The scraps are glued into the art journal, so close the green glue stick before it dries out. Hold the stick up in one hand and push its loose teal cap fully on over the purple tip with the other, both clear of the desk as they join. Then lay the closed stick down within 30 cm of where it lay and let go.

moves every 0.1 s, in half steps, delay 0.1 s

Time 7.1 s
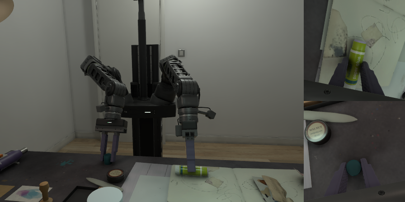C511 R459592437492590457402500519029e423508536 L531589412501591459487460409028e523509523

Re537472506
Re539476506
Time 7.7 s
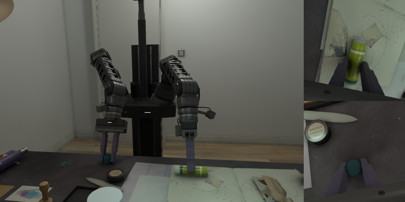C511 R459592437492590457402500519029e434499539 L531589412500591459487460409028e522509523

Re539494506
Re539496506
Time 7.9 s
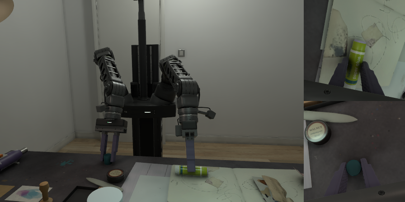C511 R459592437492590457402500519029e439497540 L531589412500591459487460409028e523509523

Re539500506
Re539502506
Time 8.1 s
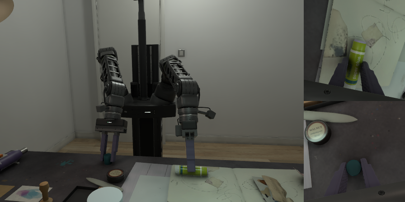C511 R459592437492590457402500519029e443496541 L531589412500591459487460409028e523509523

Re539504506
Re539506506
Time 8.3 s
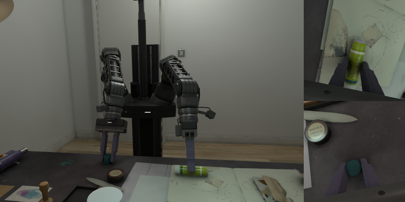C511 R459592437492590457402500519029e447496542 L531589412501591459487460409028e522509523

Re537510506
Re537512506
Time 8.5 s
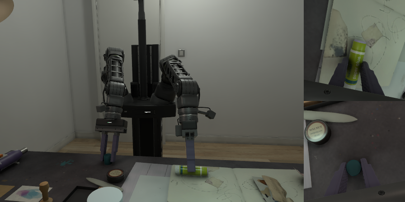C511 R459592437492590457402500519029e452496543 L531589412501591459487460409028e523509523

Re537516506
Re537518506
